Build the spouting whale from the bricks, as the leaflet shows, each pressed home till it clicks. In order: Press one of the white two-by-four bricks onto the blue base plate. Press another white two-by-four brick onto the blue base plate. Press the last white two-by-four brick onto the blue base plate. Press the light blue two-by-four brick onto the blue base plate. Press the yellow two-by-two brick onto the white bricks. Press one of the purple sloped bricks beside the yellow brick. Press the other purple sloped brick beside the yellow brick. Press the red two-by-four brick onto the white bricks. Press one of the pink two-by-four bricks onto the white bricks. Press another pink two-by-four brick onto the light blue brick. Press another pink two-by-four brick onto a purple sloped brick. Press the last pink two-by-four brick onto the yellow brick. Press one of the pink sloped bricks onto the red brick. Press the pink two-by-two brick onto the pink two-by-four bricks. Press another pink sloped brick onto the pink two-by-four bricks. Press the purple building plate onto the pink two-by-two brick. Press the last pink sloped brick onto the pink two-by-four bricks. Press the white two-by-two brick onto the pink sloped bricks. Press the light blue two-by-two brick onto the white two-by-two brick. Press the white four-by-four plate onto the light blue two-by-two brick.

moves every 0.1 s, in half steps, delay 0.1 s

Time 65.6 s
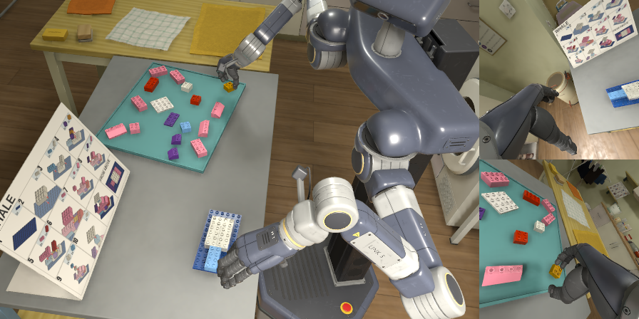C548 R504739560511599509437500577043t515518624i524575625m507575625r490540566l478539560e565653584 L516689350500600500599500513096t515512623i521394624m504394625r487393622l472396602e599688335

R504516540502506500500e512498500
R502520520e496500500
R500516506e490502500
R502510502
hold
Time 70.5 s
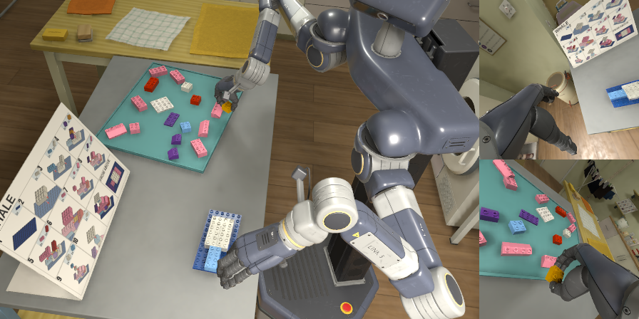C548 R502741525509599511424500566026t515525624i523567625m506566625r490542556l478542551e533661575 L515690350500600500599500513096t515512623i521394624m504394625r487393622l472396602e599688335

R497500390500486498500e398508398
R499500390500486500500e407484384
R499498390498486500500e427486382
R499500390498486500500e443484380
R499498392498486500500e457484380
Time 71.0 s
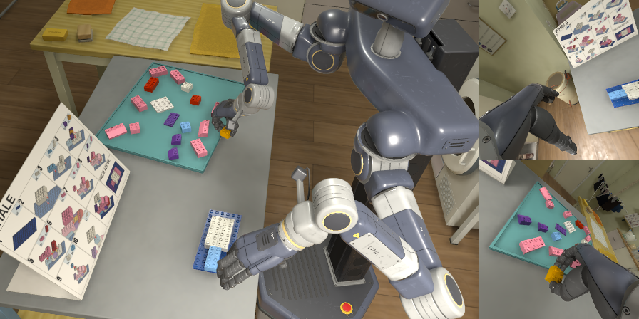C548 R501741494508599513417500555026t515525624i523567625m506566625r490543556l478542551e507663547 L515690350500600500599500513096t515512623i521394624m504394625r487393622l472396602e599688335

R499498392498486500500e467498392
R499500392500486500500e476512400
R497500392500486500500t501524492e486516402
R497500392498486500500e496514404
R499498394498484500500e502510412
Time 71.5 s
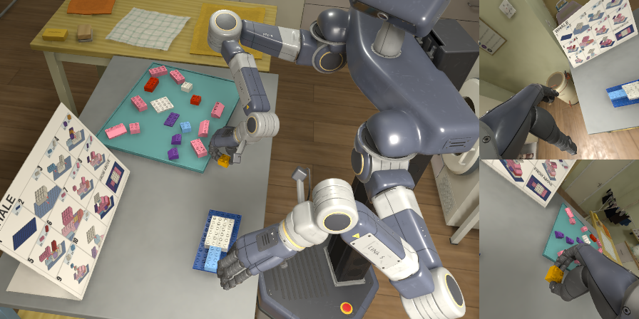C548 R500741463507599514410500544026t515525624i523567625m506566625r490543556l478542551e498663516 L515690350500600500599500513096t515512623i521394624m504394625r487393622l472396602e599688335

R499498394498484500500e508512414
R499498394498486502500e514512412
R499498394498486502500e520514412
R499500394498486500500e526512414
R499500394498486500500e532508416
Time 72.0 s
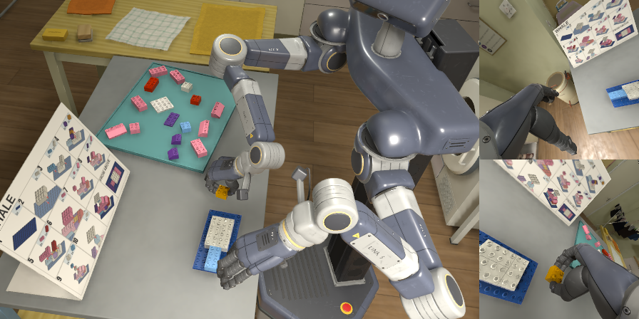C548 R500741433505599515405500531026t515525624i523567625m506566625r490543556l478542551e501666491 L515690350500600500599500513096t515512623i521394624m504394625r487393622l472396602e599687335

R500500404498488500500
R500504420498488500500
R500510444498492502500
R500518468498494502500
R500518486
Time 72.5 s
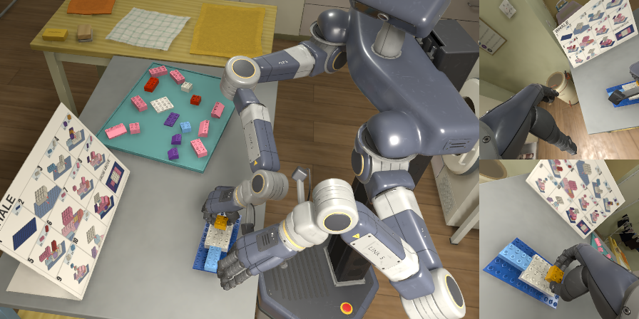C548 R499743410503599515402500521026t515525624i523567625m506566625r490543556l478542551e509670472 L515690350500600500599500513096t515512623i521394624m504394625r487393622l472396602e599688335

R500512498t500524493
R500506502
hold
hold
hold
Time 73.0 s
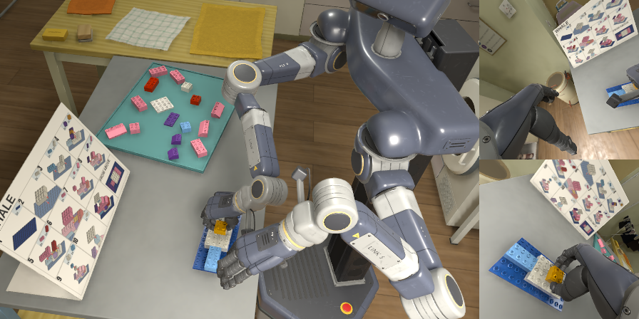C548 R499745409503599514402500520026t514525624i523566625m506566625r490543556l478542551e510672471 L515690350500600500599500513096t515512623i521394624m504394625r487393622l472396602e599687335

hold
hold
R502496504
hold
Rt503525492i499490497
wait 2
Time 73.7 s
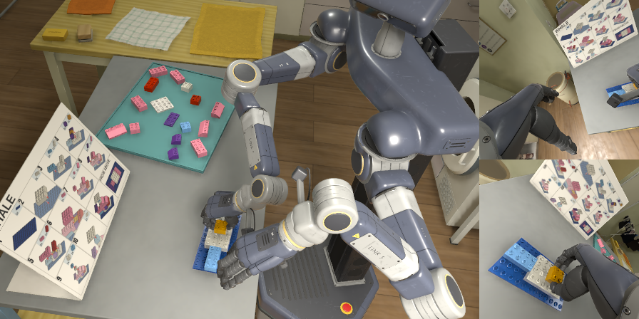C548 R499745409503599514402500520026t513525624i523566625m506566625r490543556l478542551e510672471 L515690350500600500599500513096t515512623i521394624m504394625r487393622l472396602e599688335

hold
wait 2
R498502502
R496506502500500502500
R498508502
R502506502
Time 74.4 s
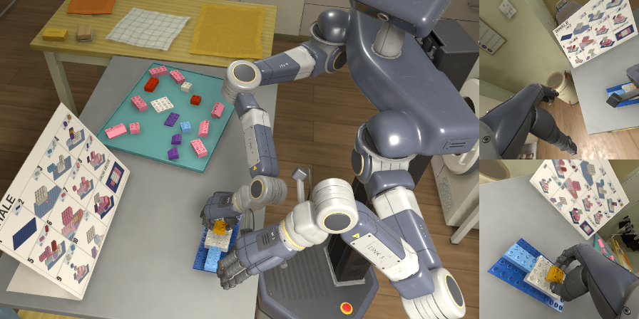C548 R498746409502599514402499520026t514525624i523566625m506566625r490543556l478542551e510673471 L515690350500600500599500513096t515512623i521394624m504394625r487393622l472396602e599688335

R502506502
R502506502
hold
R502502502
Re500494498
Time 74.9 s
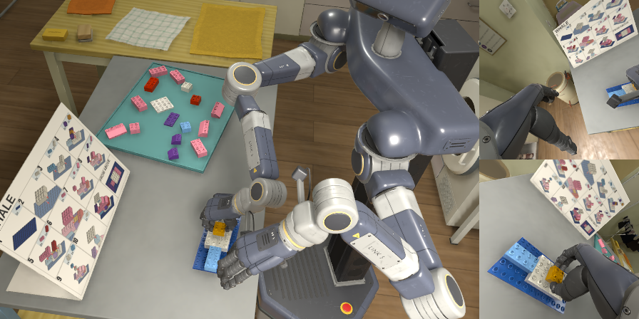C548 R498747409502599514402499520026t514525624i523566625m506566625r490543556l478542551e510674470 L516690350500600500599500513096t515512623i521394624m504394625r487393622l472396602e599688335

hold
hold
R502510502
R502520504
R502524504498500498500
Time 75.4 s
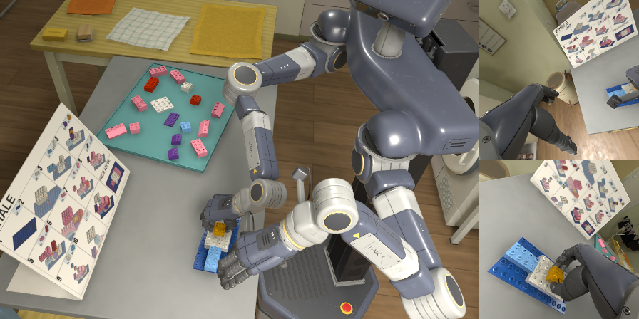C548 R498748409502599514402499520026t514525624i523566625m505566625r490543556l478542551e510673470 L516690350500600500599500513096t515512623i521394624m504394625r487393622l472396602e599688335

R502526502
R502528502
hold
R504520504
R504512504502498498500
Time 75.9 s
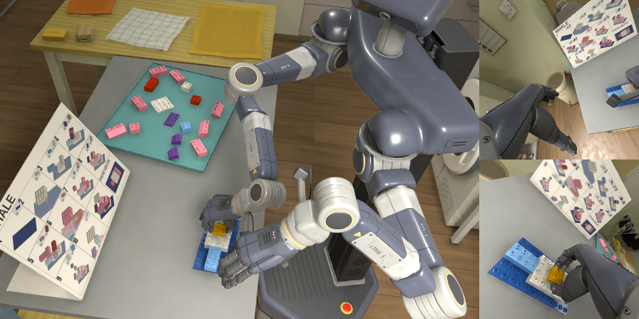C548 R498749409502599513402499521026t513524624i523565624m505565624r490543556l478542551e510675470 L516689350500600500599500513096t515512623i521394624m504394625r487393622l472396602e598688335

R504508504e502496496
R504504504
hold
hold
hold
R502504502t502513497i500495499m500494498
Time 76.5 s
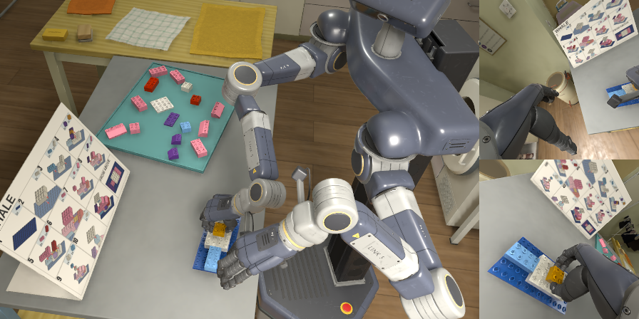C548 R498748409502599514402499520026t514524624i523565624m505565624r490543556l478542551e510673470 L516690350500600500599500513096t515512623i521394624m504394625r487393622l472396602e598688335

R502502502t499500500i500499500m500499500
R502500502t500499500i500502500m500501500
R504496502t500498500i500503500m500503500
R504482502t500497500i500504500m500504500
R500468504t500494500i500506500m500508500r500499502l500499501
R494456516498508502500t501496500i500506500r500497503l501497503
R488454532498518502500m501505500r500499505l500499504
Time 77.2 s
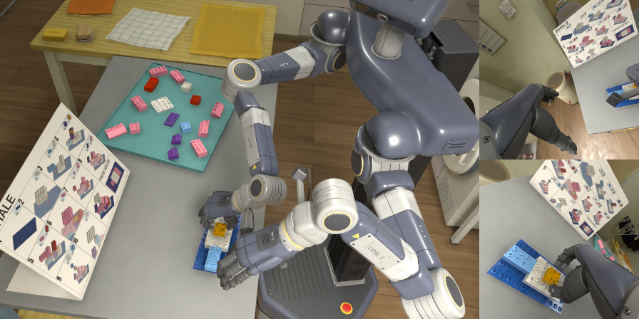C548 R498744410502599514402500521039t513518624i523572625m505573625r490542557l478541551e510671471 L515690350500600500599500513096t515512623i521394624m504394625r487393622l472396602e598688335

R474466554496526500500t501500500r500499503l500499503e480480534
R462484576496532500500i500501500r500501505l500501504e472484554
R458496586496534502500r500499505l501499504e472492558
R458500586496534502500r500499505l501499504
R460500584498534502500r500500502
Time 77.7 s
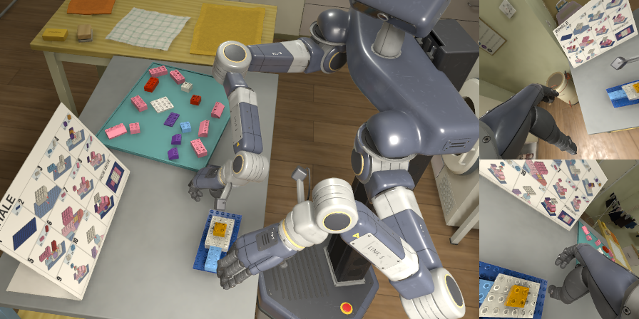C548 R489738427504600509412499547043t514518624i523575625m506576625r490541564l478539558e504667483 L515690350500600500599500513096t515512623i521394624m504394625r487393622l472396602e599687335

R460500584498534502500r500500501
R460500584496536502500e484502562
R460500586496536502500e488496560
R458500586498534504500e492494558
R458500584498534504500
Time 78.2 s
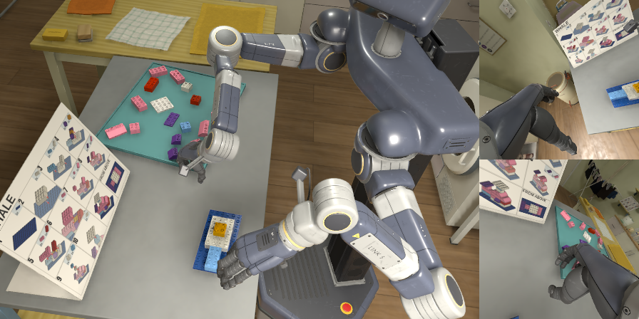C548 R477738451504600504432500574043t514518624i523575625m506576625r490540566l479539560e498667502 L515690350500600500599500513096t515512623i521394624m504394625r487393622l472396602e599688335

R460500584498534502500
R460502584498534504500
R460502584498534504500e502498552
R462502580498534504500
R468504566500528504500
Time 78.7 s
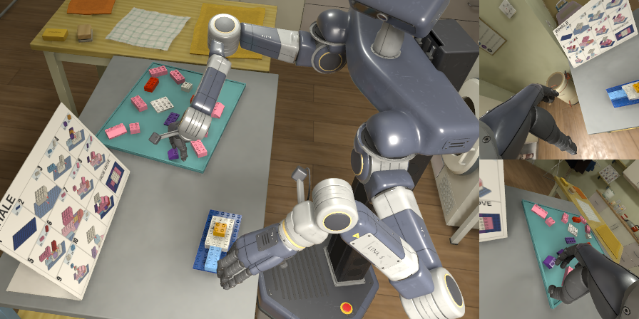C548 R465739474502600501460500592043t514518624i523575625m506576625r490540566l479539560e498667518 L515690350500600500599500513096t515512623i521394624m504394625r487393622l472396602e599688335

R478512550500520502500
R488518530500514502500
R494520516500508502500
R498516506
R500508502
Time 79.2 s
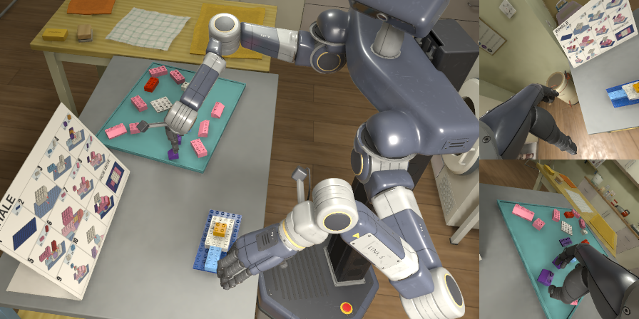C548 R461743483500600500474500597043t514518624i523575625m506576625r490540566l479539560e499670524 L515690350500600500599500513096t515512623i521394624m504394625r487393622l472396602e599688335

hold
hold
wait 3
R504500502
hold
R502500502
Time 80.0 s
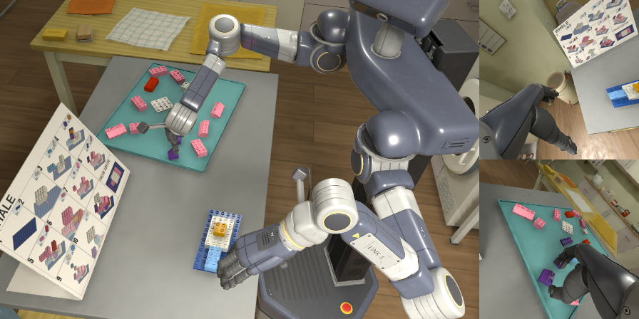C548 R461744483500600500474500597043t514518624i523575625m506576625r490540566l479539560e498671524 L515690350500600500599500513096t515512623i521394624m504394625r487393622l472396602e599688335

hold
hold
R502514502e500500496
R502528502498502500500
R502532502
R502532504
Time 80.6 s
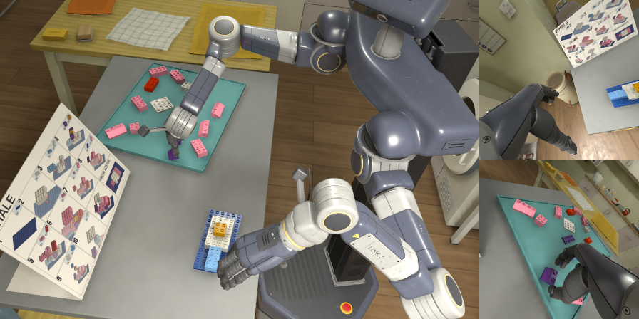C548 R461748483500600500475500597043t514518624i523575625m506576625r490540566l479539560e498672523 L515690350500600500599500513096t515512623i521394624m504394625r487393622l472396602e599688335

R500522504
R502510502
hold
hold
hold
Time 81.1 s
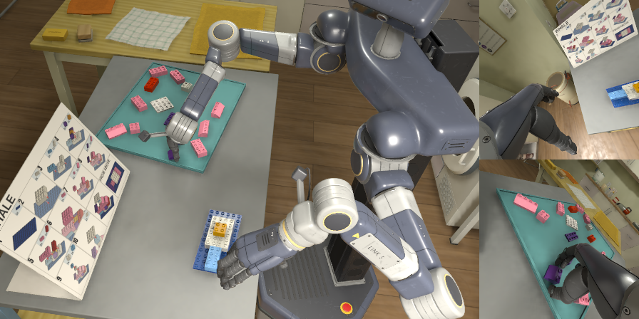C548 R461752483500600500475500597043t514518624i523575625m506576625r490540566l479539560e498675523 L515690350500600500599500513096t515512623i521394624m504394625r487393622l472396602e599688335

Rt501505500i500496500m500496500
hold
Rm500496500
Rt500503500i500497500m500496500
Rt500503500m500496500
Rt500503500i501497500m500496500
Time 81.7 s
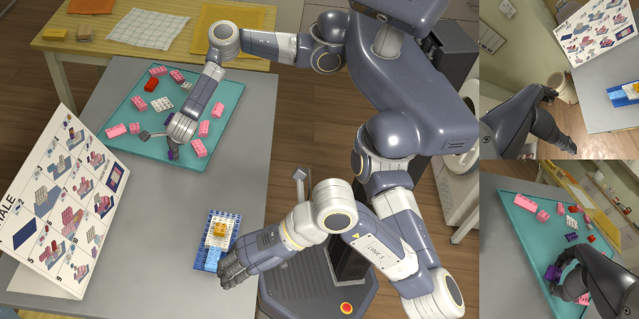C548 R461752483500600500475500597032t515523624i523570625m506570625r490540566l479539560e498675523 L515690350500600500599500513096t515512623i521394624m504394625r487393622l472396602e599688335

Rt500504500i501497500m500496500
Rt500499500m500501500
Rt500503499i499500500m500499499
Rt501514497i499496499m500494498r500500498l500501498
Rt502523494i498491498m499489497r500500497l501500497
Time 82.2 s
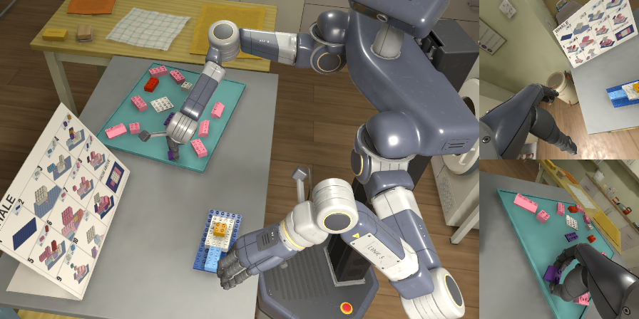C548 R461752483500600500475500597029t515524624i524569625m506568625r490540566l479539559e498675523 L515690350500600500599500513096t515512623i521394624m504394625r487393622l472396602e599688335

Rt502525492i499489497m499488496r500500497l501500497
R502490502i499488497m499487496r500500497l501501497
R502474502i499487497r500500497l501500498
R504460500500494500500r500500497l500500498
R508454496500482500500m500487495r500500497l500500498
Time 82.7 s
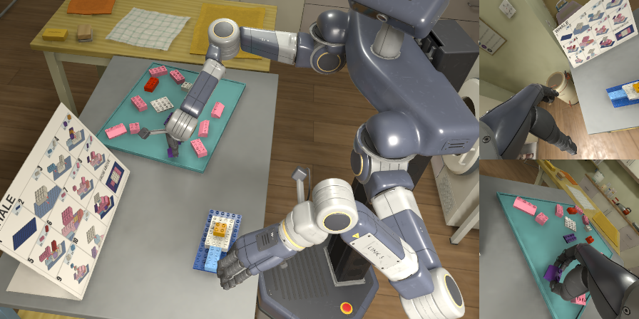C548 R461748483500600500474500597026t516527624i524568625m506568625r490540561l479539555e498674523 L515690350500600500599500513096t515512623i521394624m504394625r487393622l472396602e599688335

R512458486500472500500e502464506
R518472476500468500500r500501497l500501498
R522484468500464500500
R522490466500464500500
R522494466500464500500r499501499l500501499
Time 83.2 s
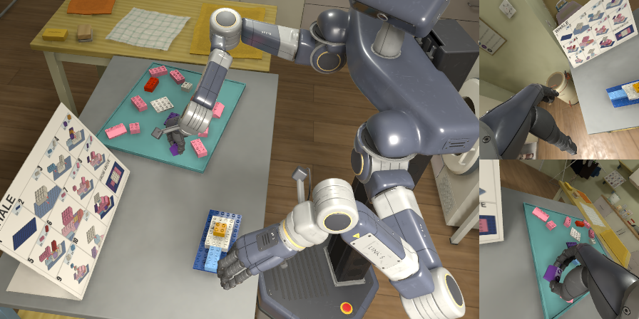C548 R465740476500600500448500585026t516527624i524568625m507567625r490541557l479540552e499667525 L516690350500600500599500513096t515512623i521394624m504394625r487393622l472396602e599688335

R524496466500464500500e500488494
R524496466498464500500e500488492
R524496466498464500500r500501499e500492492
R524498466500464500500e500494494
R524498466500462500500e500494494
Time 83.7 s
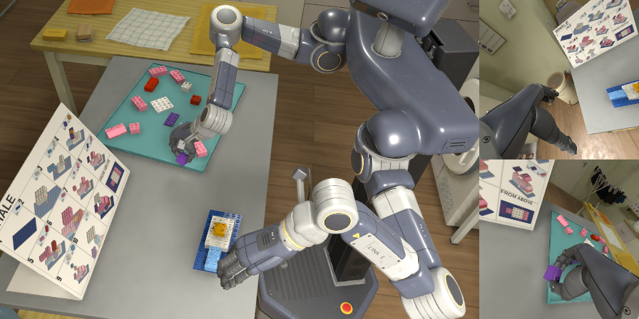C548 R471739466500600500422500562026t516527624i524568625m507567625r490542556l478541551e499664523 L515690350500600500599500513096t515512623i521394624m504394625r487393622l472396602e599688335

R524498466500464500500e500494496
R524496468500464500500e500496498
R524496468498464500500e502492496
R522496466498464500500
R524498466500464500500
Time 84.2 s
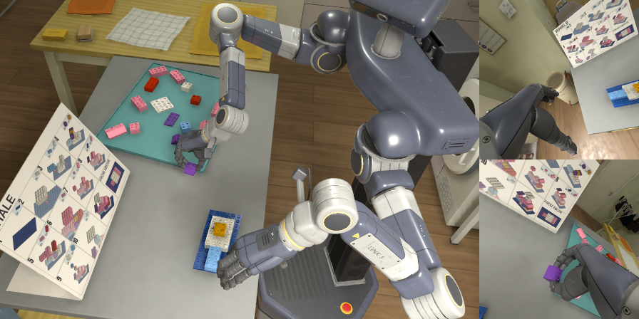C548 R477739456500600500405500531026t516527624i524568625m507567625r490542556l478541551e499662522 L515690350500600500599500513096t515512623i521394624m504394625r487393622l472396602e599688335

R524496466500464500500
R524496466498464500500
R524496466498464500500e500494496
R524498466500464500500e500490492
R524498466500464500500
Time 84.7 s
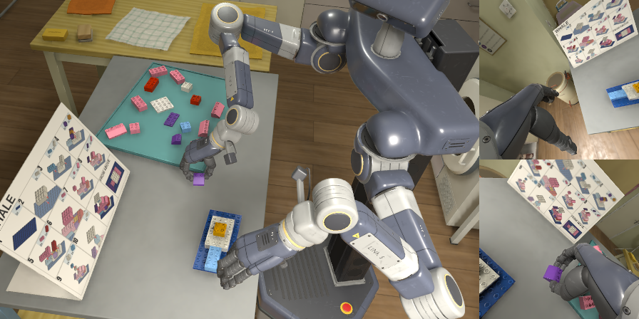C548 R483738446500600500400500496026t516527624i524568625m507567625r490542556l478541551e499661521 L515689350500600500599500513096t515512623i521394624m504394625r487393622l472396602e599688335

R524498466498464500500
R524496466498464500500
R522496468500464500500
R524496466500464500500e500494492
R524496466498464500500
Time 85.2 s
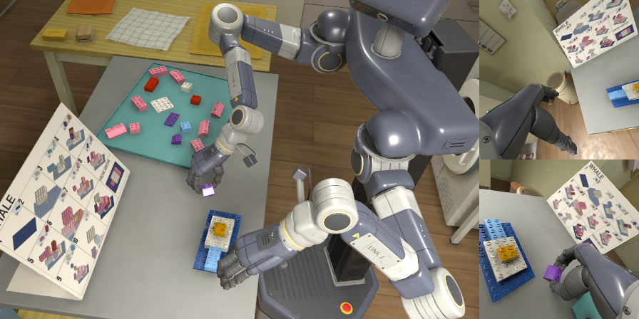C548 R489738436500600500408500462026t516527624i524568625m507567625r490542556l478541551e499661520 L515690350500600500599500513096t515512623i521394624m504394625r487393622l472396602e599688335

R524496466498464500500
R524498466500464500500
R522498466500464500500t501523493r500501500e500496488
R522496468498464500500
R524496468498464500500
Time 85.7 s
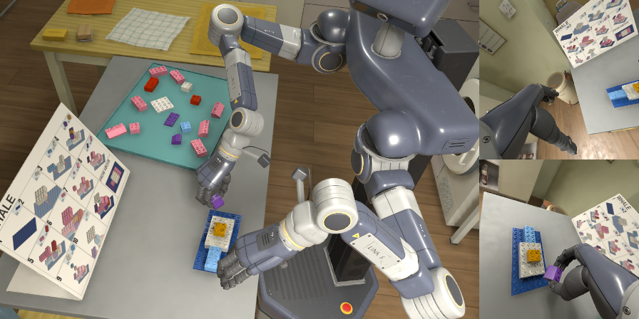C548 R495737426500600500427500432026t515526624i524568625m507567625r490543556l478541551e499660517 L515690350500600500599500513096t515512623i521394624m504394625r487393622l472396602e599688335

R524498466500464500500
R524496466500464500500
R524496466498464500500e500500482
R524498466498464500500
R522502468500464500500
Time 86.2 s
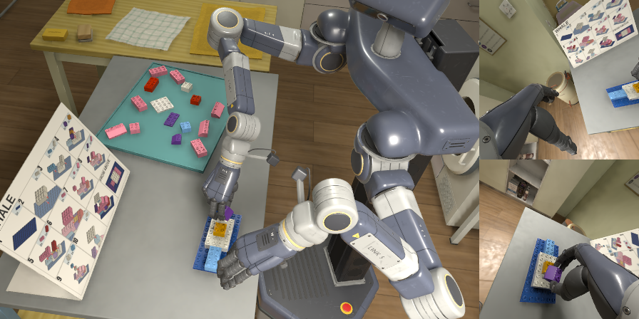C548 R501737415500600500455500411026t515526624i524567625m507567625r490543556l478541551e499660513 L515690350500600500599500513096t515512623i521394624m504394625r487393622l472396602e599688335

R522506468500464500500
R518510476498470500500
R512514486498480500500
R506512496500488500500e500506490
R504510500e500502494
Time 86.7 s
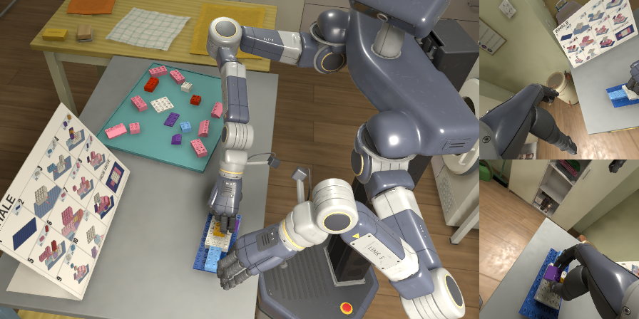C548 R506740408500600500480500402026t515526624i524567625m507567625r490543556l478541551e498665509 L515690350500600500599500513096t515512623i521394624m504394625r487393622l472396602e599688335

R502506502
hold
hold
hold
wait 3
R502510502498500502500
